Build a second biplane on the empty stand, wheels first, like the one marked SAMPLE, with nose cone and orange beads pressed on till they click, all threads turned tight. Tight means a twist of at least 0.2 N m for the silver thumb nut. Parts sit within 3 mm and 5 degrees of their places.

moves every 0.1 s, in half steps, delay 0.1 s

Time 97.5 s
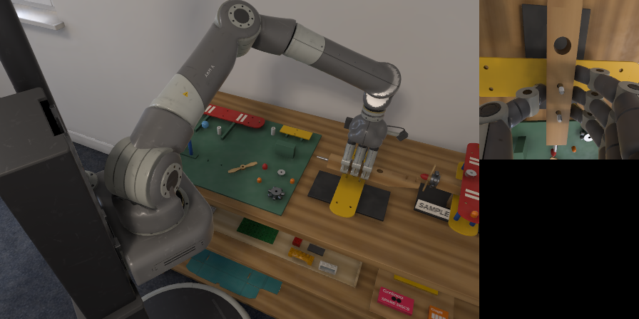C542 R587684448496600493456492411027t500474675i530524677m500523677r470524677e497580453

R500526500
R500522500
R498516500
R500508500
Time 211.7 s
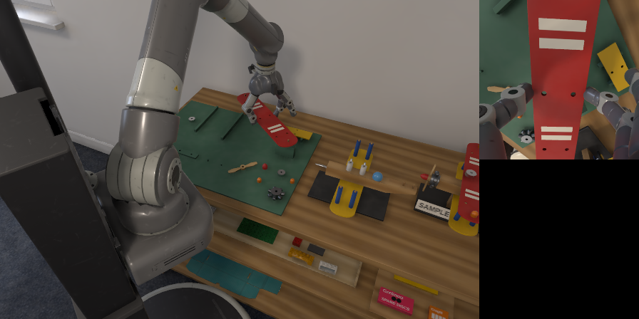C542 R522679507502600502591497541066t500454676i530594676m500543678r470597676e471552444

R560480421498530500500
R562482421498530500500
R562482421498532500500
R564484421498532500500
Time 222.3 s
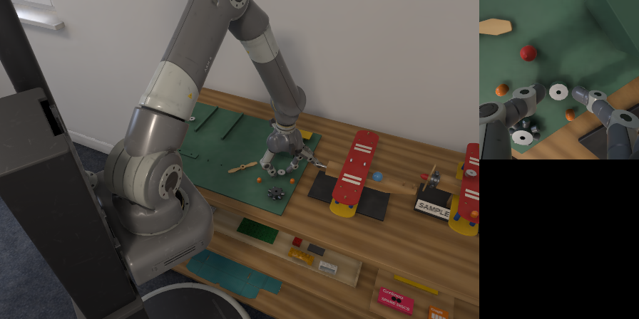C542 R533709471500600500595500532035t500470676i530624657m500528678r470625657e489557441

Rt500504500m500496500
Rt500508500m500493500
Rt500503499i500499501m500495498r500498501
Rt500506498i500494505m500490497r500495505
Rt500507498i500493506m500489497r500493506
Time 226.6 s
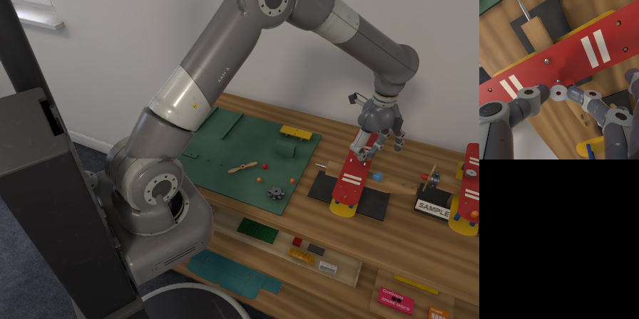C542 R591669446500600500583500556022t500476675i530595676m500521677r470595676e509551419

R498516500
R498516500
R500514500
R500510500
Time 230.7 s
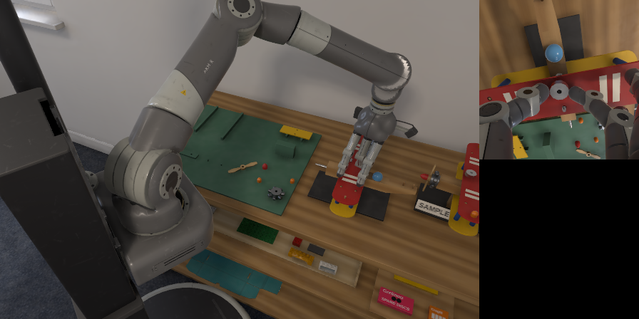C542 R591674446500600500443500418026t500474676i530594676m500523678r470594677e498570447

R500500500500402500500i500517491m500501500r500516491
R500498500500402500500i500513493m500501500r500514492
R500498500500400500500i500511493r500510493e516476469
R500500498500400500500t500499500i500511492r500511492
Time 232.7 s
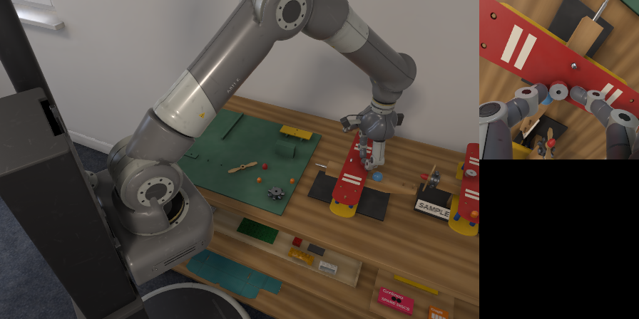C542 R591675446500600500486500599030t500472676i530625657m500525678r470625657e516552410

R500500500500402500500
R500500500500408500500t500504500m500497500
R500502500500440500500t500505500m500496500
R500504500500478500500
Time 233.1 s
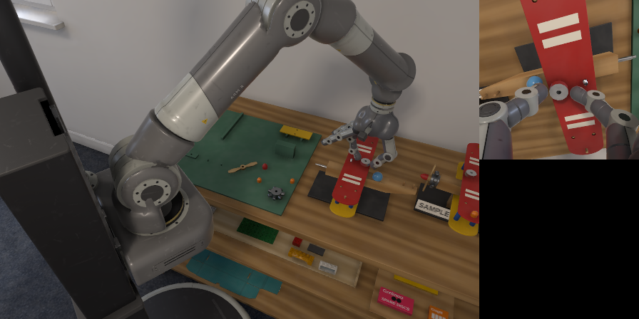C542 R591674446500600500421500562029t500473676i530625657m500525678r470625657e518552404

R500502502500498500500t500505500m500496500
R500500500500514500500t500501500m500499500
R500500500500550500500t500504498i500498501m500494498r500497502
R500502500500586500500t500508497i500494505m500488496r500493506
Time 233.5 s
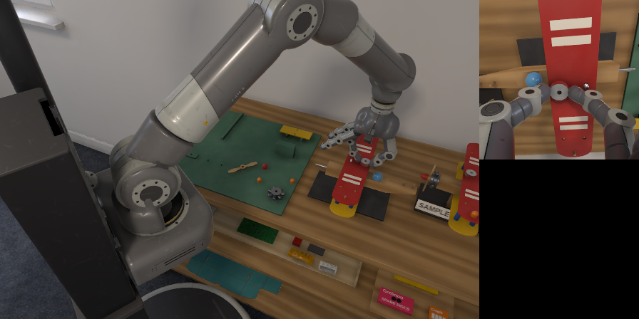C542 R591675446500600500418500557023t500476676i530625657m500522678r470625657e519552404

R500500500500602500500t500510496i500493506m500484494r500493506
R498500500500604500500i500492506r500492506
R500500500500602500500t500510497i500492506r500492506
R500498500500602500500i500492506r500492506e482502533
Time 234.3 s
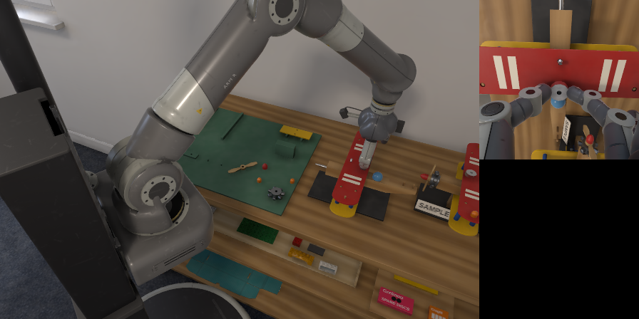C542 R591675446500600500554500584020t500478675i530608669m500521677r470608669e513553416

R500500500500602500500i500492505r500492505
R500498500500602500500e480510537
R500500500500604500500
R500500502500602498500
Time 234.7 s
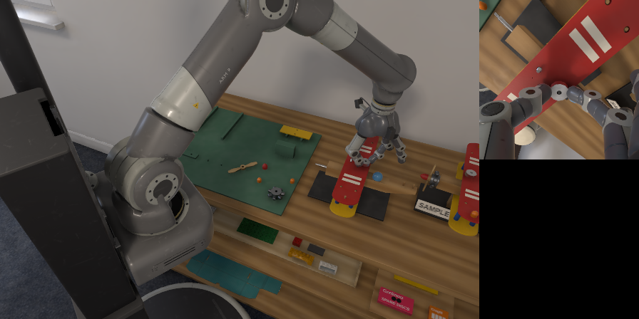C542 R591675446499600500598501519020t500478676i530600675m500521677r470599675e509555424

R500498500500602498500
R500500500500602500500
R500500500500602500500
R500498500500602500500
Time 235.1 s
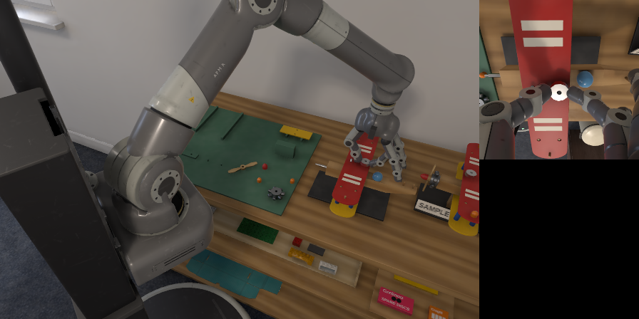C542 R591675446500600500582500443020t500478676i530598675m500521677r470598675e505558431

R500500500500602500500
R500500500500602500500e482530541
R500498500500604500500
R500500500498596500500
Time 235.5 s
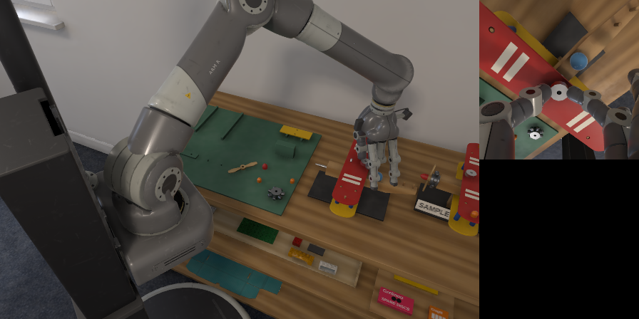C542 R591675446500600501516501401020t500478676i530598675m500521677r470598675e501564440

R500500500500558500500
R500498500500518500500
hold
hold
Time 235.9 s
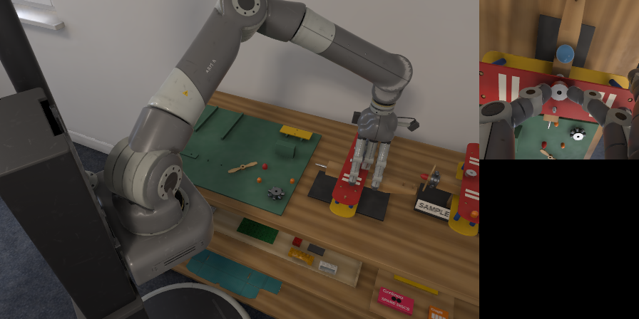C542 R591675446500600500469500405020t500478676i530598675m500521677r470598675e499568444

R500500500500500500500t500505499m500492498
R500500500500502500500t500499500m500499500
R500498500500500500500t500498500m500501500
R500496500500488500500t500497500m500503500
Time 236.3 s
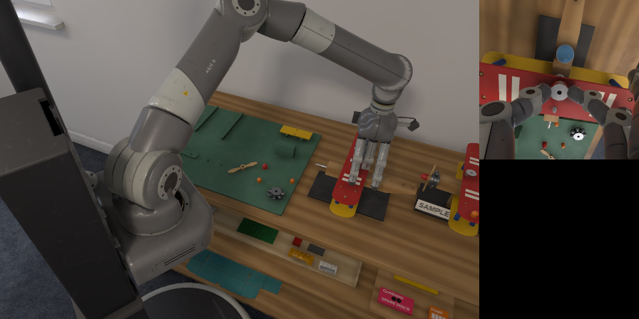C542 R591675446500600500469500405022t500477676i530598675m500522678r470598675e499568445

R500496500500450500500t500497500
R500498498500414500500
R500500498500400500500
R500500500500398500500t500499500i500507496r500508496
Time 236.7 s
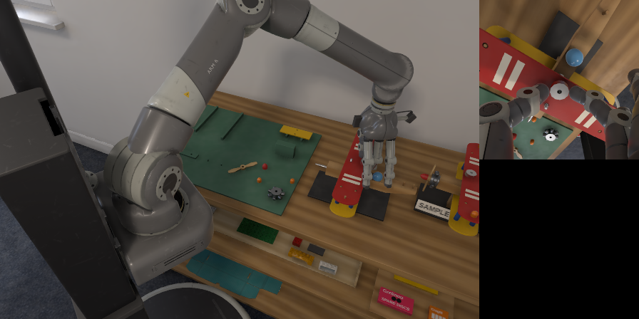C542 R591674446500600500515500401027t500474676i530598675m500524678r470598675e501564441

R500498500500398500500t500499500i500515491m500501500r500515491
R500498500500398500500i500520487r500519487
R500500500500398500500t500499500i500518487r500516489
R500500500500398500500i500512491r500512491e514484469
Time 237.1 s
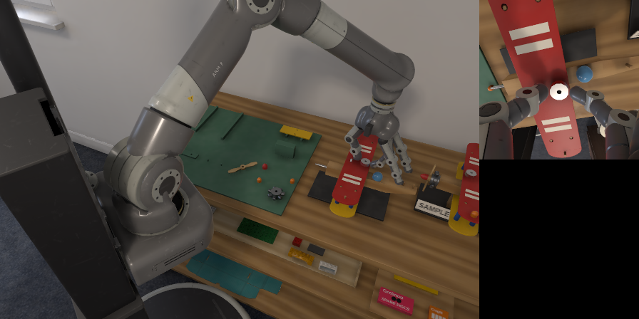C542 R591674446500600500582500442029t500473676i530614666m500525678r470613666e505558432

R500500500500398500500i500508494r500508493
R498500500500398500500r500505496
R500498498500398500500i500502498
R500498498500398500500r500505496
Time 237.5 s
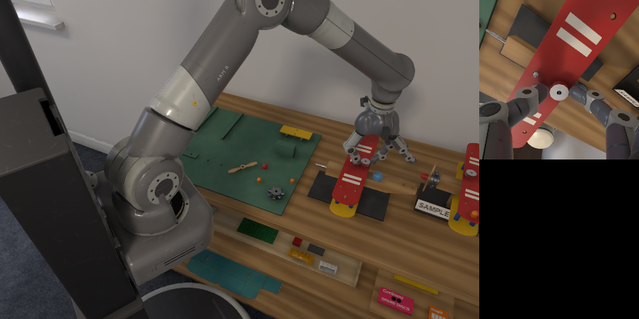C542 R591674446501600500598499519029t500473676i530623658m500525678r470621660e508555425

R500500500500398502500i500502498r500504497
R500500500500398500500i500503497r500502498
R500500500500398500500
R498500500500400500500e513498477
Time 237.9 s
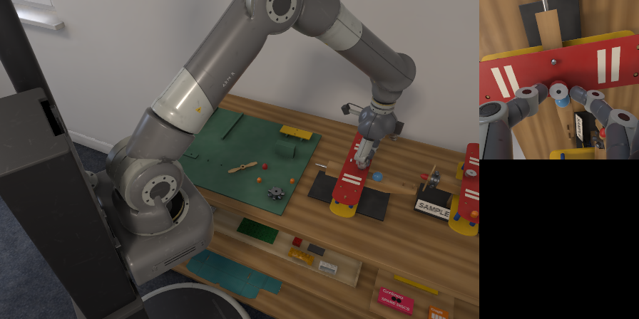C542 R591674446500600500554500584029t500472676i530622659m500525678r470624657e512553417

R500500500500400500500r500502498
R500500500500398500500
R502498500500398500500
R502500500500398500500
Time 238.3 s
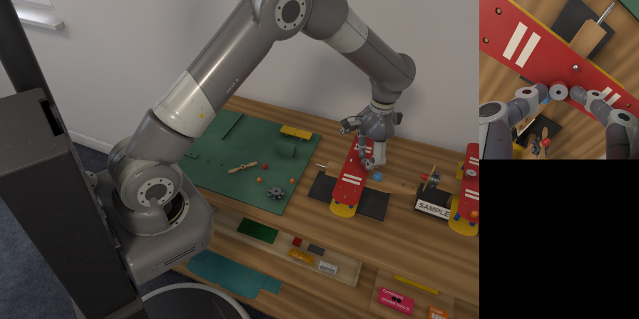C542 R591674446500600500478500598029t500472676i530622659m500525678r470623659e515552410

R500500500500398500500
R500500500500406500500t500505500i500503497m500496500r500502498
R500502500500438500500m500495500
R500504500500476500500t500506500
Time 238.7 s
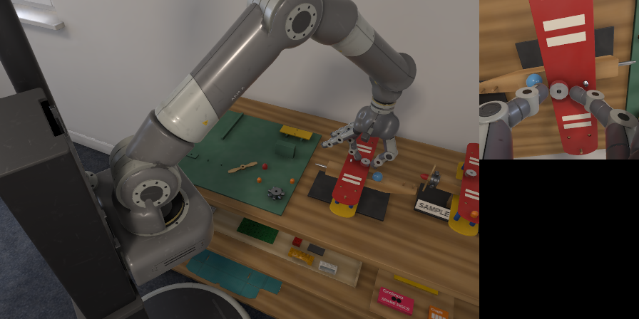C542 R591674446500600500422500562029t500473676i530622659m500525678r470623659e518552404

R500504500500498500500t500501500i500503497m500499500
R498502500500514500500t500504498i500502498m500493497r500501499
R498502500500550500500t500508497i500498502m500487495r500497502
R500502500500586500500t500510496i500494505m500484494r500493505
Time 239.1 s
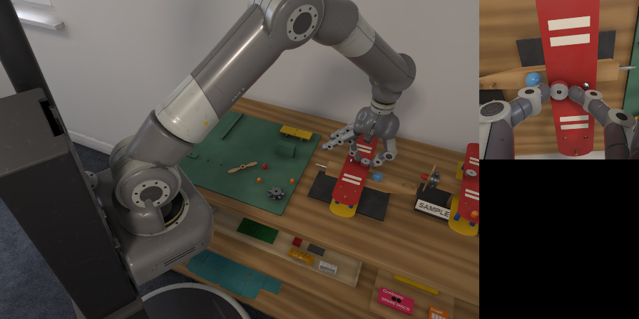C542 R591675446500600500421500561023t500476676i530621661m500522678r470621660e519552403

R500502500500602500500i500492506r500492506
R500500500500604500500t500510497i500492506r500495504e484500535
R498500500500602502500i500493505r500498501
R498502500500602500500i500493504
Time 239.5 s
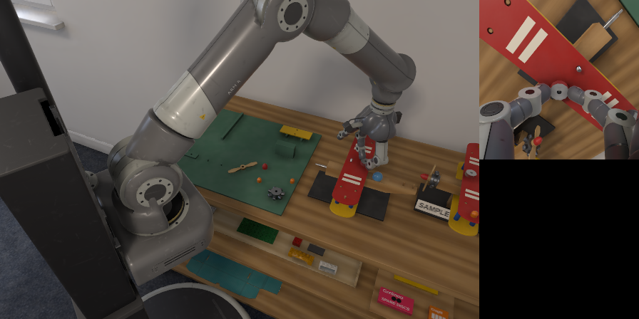C542 R591675446500600500487500599021t500477676i530612667m500521677r470609670e516552410

R500502500500604500500i500494504m500485495r500499500
R498500500500604500500i500495503r500495503
R498500500500602500500i500494503r500493504
R500500500500602500500e482508535
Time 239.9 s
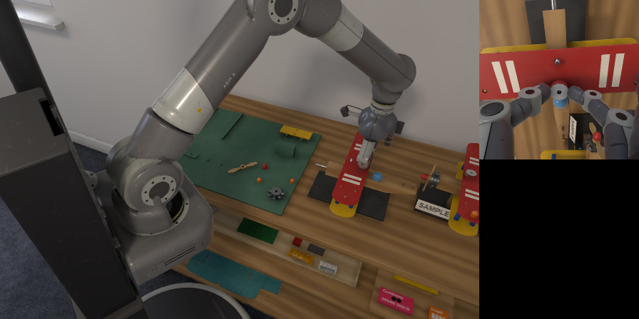C542 R591675446500600500562500578021t500477676i530606671m500521677r470607671e513553416

R500502502500602500500i500496502r500495503
R500500502500602500500i500495502r500496502
R500500500500602500500
R500502500500602500500
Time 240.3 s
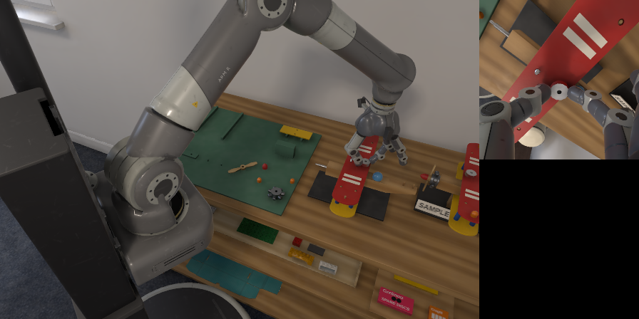C542 R591675446500600500600500509021t500477676i530599674m500522678r470600674e509555424

R500500502500602498500i500496501r500498501
R500500502500602500500e480518539
R500502500500604500500
R500502500500602500500
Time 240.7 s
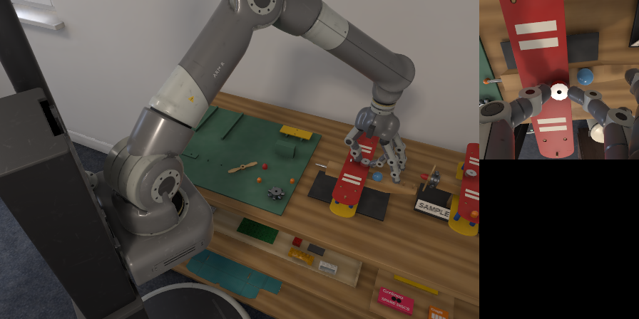C542 R591675446500600500576500435021t500477676i530594676m500522678r470598675e505558432

R500500500500602500500
R500502500500602500500
R500500500498602500500
R500500500498596500500
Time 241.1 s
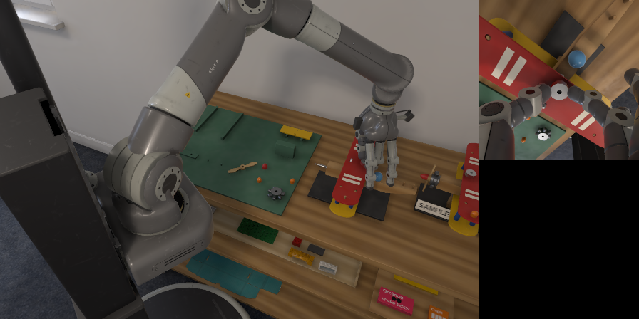C542 R591675446500600501506501400021t500477676i530594676m500522678r470598675e502563439

R502502500500558500500
R500500500500518500500
hold
hold
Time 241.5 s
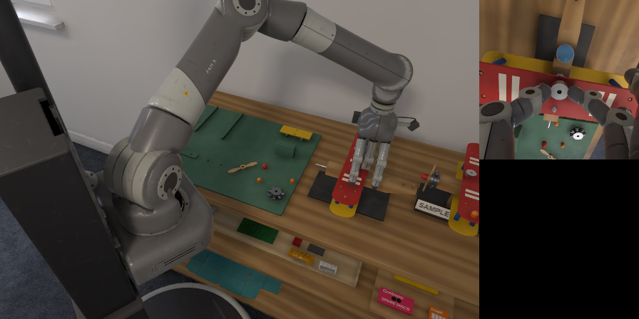C542 R591675446500600500470500405021t500477676i530594676m500522678r470598675e500567444

R500502500500500500500t500507497m500488496r500499500
R500502500500502500500t500502499m500496499
R500498500500498500500t500499500m500501500r500501500
R500496500500488500500t500498500m500502500r500501500
R500496498500452500500t500497500m500503500e505488488
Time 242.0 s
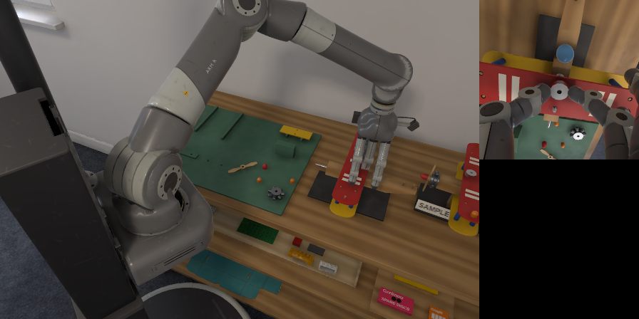C542 R591675446500600500470500405023t500476676i530594676m500523678r470597676e500567444

R500498498500414500500
R500500500500400500500t500498500i500509496m500501500r500507496
R502500500500398500500t500498500i500519490r500514491
R500498500500396500500r500520487
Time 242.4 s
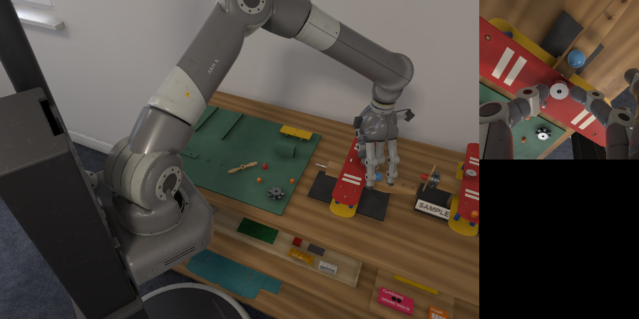C542 R591675446500600500515500401028t500474676i530594676m500525678r470598676e502563439

R500498500500398500500i500519488r500519487
R500500500500398500500i500514490r500514490
R500500500502398500500i500511492r500508494
R500500500502398500500i500506495
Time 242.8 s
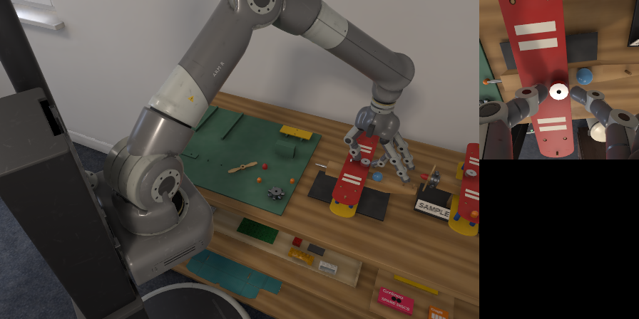C542 R591675446500600500587500451030t500472676i530618662m500525678r470621661e506558431

R500498498500398500500r500502498
R498498500500398500500e513492473
R500500500500400500500i500501499
R500500500500398500500
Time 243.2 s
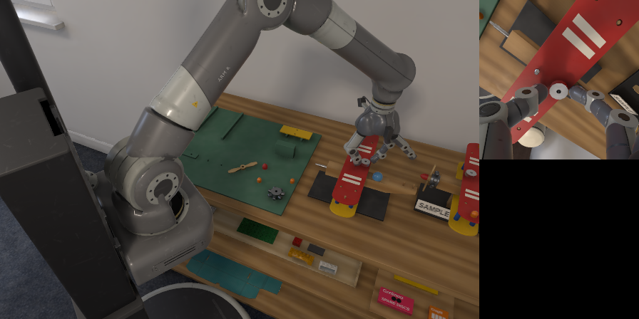C542 R591674446500600500596500529030t500472676i530624658m500525678r470624657e509554423

R500498500500398500500
R500500500500398500500
R500502500500398500500
R500500500500400500500
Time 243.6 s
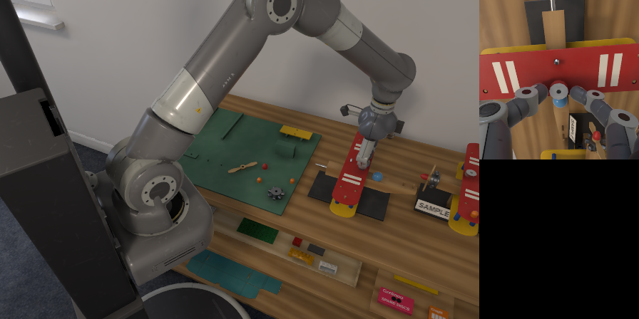C542 R591674446500600500546500589030t500472676i530625657m500525678r470624657e513553415

R500498498500400500500
R500500500500398500500
R500500500500398500500
R500500500500398500500
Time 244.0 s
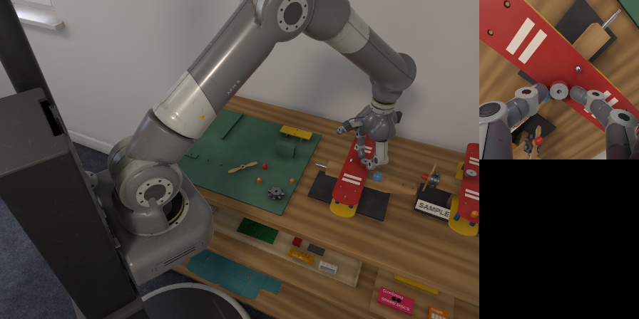C542 R591674446500600500478500598030t500472676i530625657m500525678r470624657e516552408

R500500500500404500500t500504500m500496500e511500481
R500502500500438500500t500505500m500495500
R500504500500476500500
R500504500500498500500t500505500m500496500
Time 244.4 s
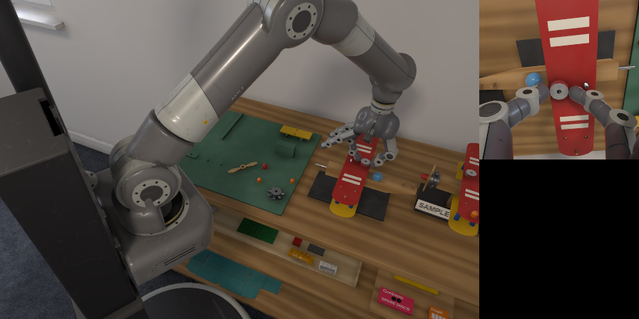C542 R591675446500600500416500555025t500475676i530625657m500523678r470624657e519552404

R500502500500514500500t500502499i500499501m500495498r500499501
R500502500500552500500t500506498i500494505m500489496r500494505
R500502500500588500500t500509496i500493506m500484493r500493506
R500502500500600500500i500493506m500485495r500493506
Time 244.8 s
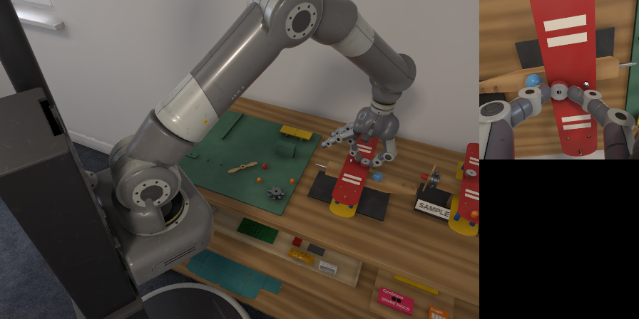C542 R591675446500600500426500568021t500477676i530624658m500521678r470623658e518552405

R500500500500602500500t500510497i500492506m500485495r500492506
R500500500500604500500t500509497i500492506m500485495r500492506
R500500500500604500500i500492506r500492506
R500500500500602500500i500492505r500492505
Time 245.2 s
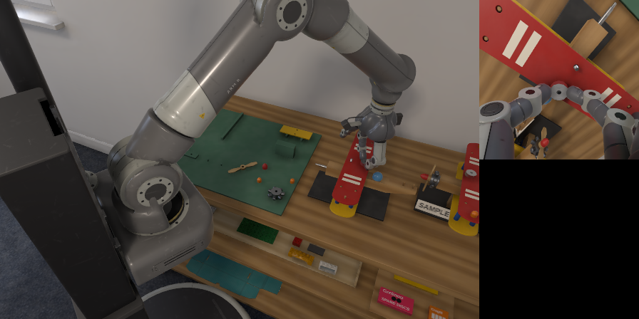C542 R591675446500600500497500600019t500477675i530614666m500520677r470614666e515552411

R500500500500602500500i500492505r500492505
R500500500500602500500e482508535
R498500500500602500500i500493504r500494503
R498500500500602500500
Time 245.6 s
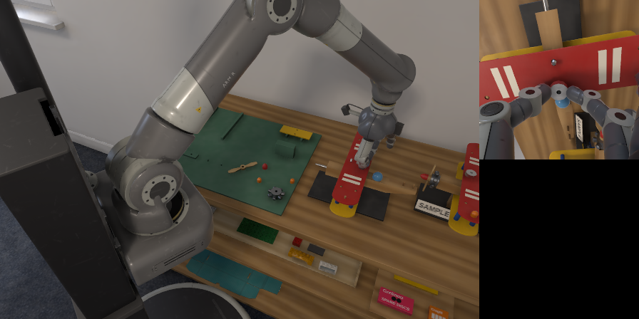C542 R591675446500600500562500578019t500477675i530606671m500520677r470606671e512553418

R500500500500602500500r500495502
R500500500500604500500i500497501r500495502
R498500500500604500500
R498500500500602500500i500497501r500496502
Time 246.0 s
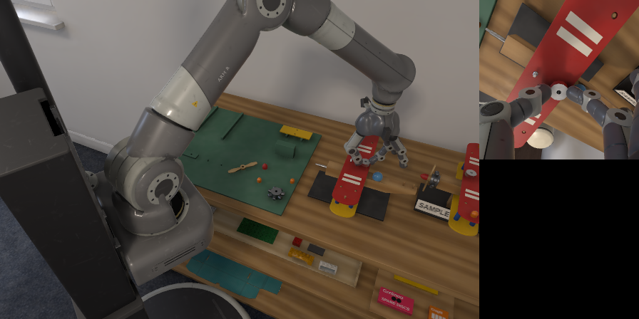C542 R591675446500600500600500510019t500477675i530600674m500520677r470600674e508556426

R500500500500602500500i500496501e482518539
R500500500500602500500
R500500500500602500500
R500500502500602500500
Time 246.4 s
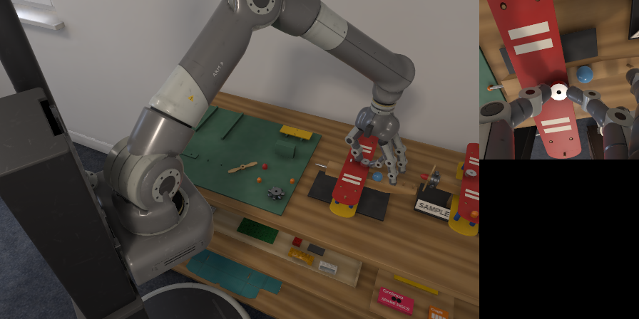C542 R591675446500600500569500427019t500477675i530595676m500520677r470595676e505560434

R500500502500602500500
R500500500500602500500
R500500500498596500500e482534539
R500500502498558500500
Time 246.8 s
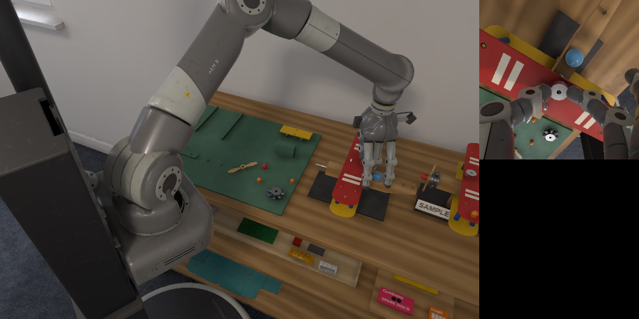C542 R591675446500600501496501400019t500478675i530595676m500520678r470595676e501565441

R500500502500518498500
R500500500
R500500500500498500500
Rt500507498m500488496
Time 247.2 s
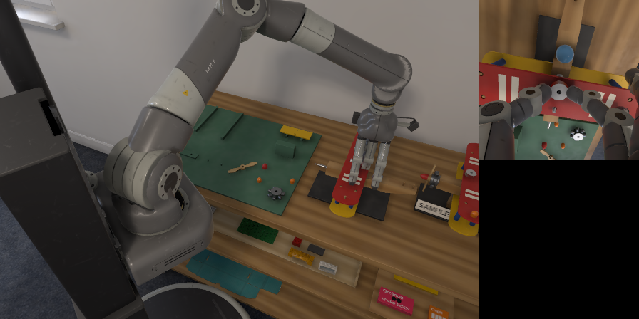C542 R591675446500600500469500405019t500478675i530595676m500520678r470595676e499568445

R500500500500500500500t500502499m500496499
R500500500500502500500t500499500m500501500
R500498500500498500500t500498500m500502500
R500496500500486500500t500497500m500503500
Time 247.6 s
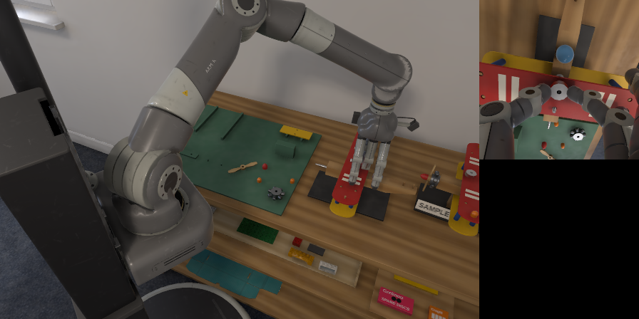C542 R591675446500600500469500405021t500477675i530595676m500521678r470595676e499568445

R500496500500452500500
R500498500500416500500i500502499r500502499
R500500498500400500500
R500500498500396500500
